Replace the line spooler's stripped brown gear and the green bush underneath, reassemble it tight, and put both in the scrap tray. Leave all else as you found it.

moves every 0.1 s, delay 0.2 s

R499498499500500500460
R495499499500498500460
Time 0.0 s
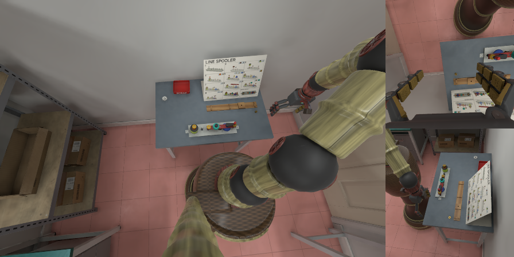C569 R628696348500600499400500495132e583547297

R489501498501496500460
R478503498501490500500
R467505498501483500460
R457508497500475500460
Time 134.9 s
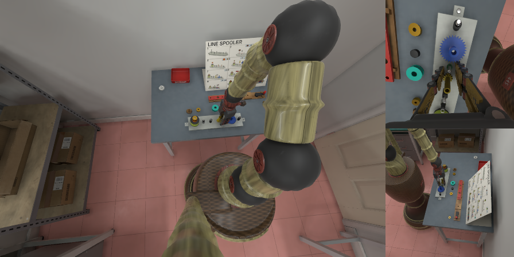C569 R546717347500600499529499404030e546550310

hold
hold
hold
hold
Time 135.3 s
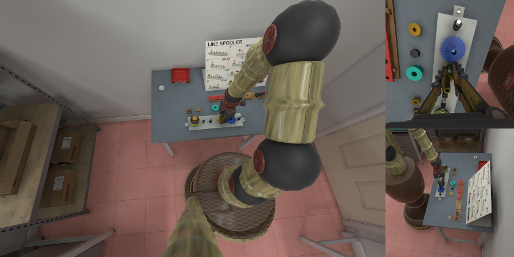C569 R546717347500600499529499404015e546550310

hold
hold
hold
hold
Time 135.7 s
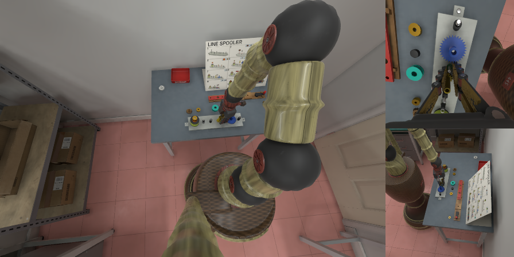C569 R546717347500600499529499404015e546550310

hold
R501496500
R501493500
R501491499
R501489499
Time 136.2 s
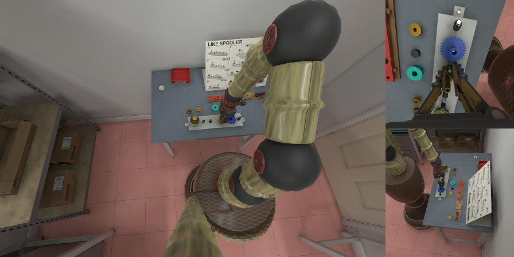C569 R546716347500600499529499404014e546550310

R501487499
R501483499
R500475499
R499468500
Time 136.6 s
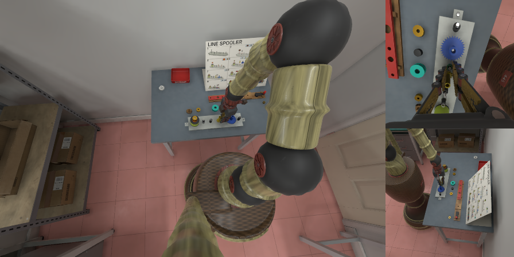C569 R546712347500600500529500404014e546547307

R495468504
R489474509
R481484517
R474493521
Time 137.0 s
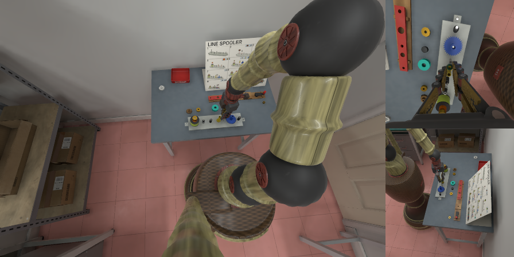C569 R545700349500600500529500404014e546540298

R468498525
R466499527
R469500525
R473503521
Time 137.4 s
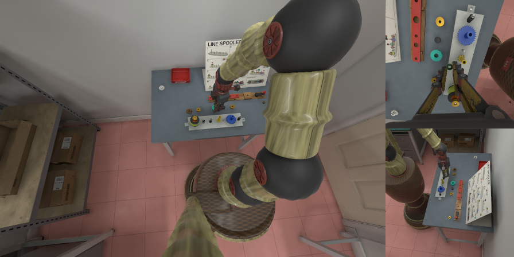C569 R533697359501600499529499404014e541541300

R481512515
R488521510
R495530504
R499534501
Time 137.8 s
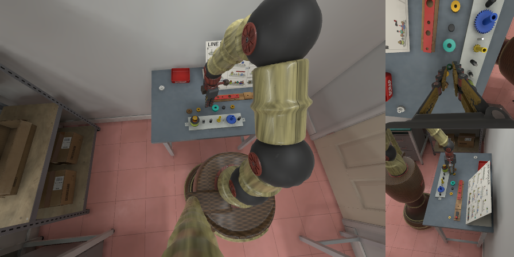C569 R522701367501600499530499404014e535545307

R501532498
R501526499
R501518498
R501511498
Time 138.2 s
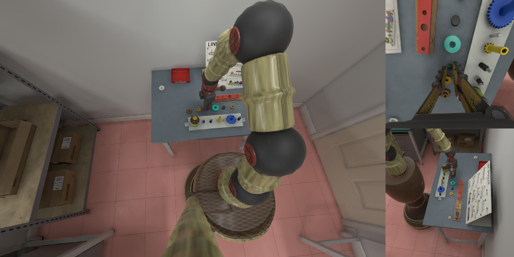C569 R521715368500600499529499404014e532554317

R501504499
R501500499501500500512
hold
R501498499500500500500
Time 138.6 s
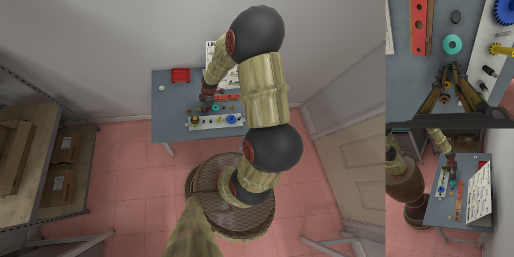C569 R521720368500600500529500404014e531558320

hold
hold
hold
hold
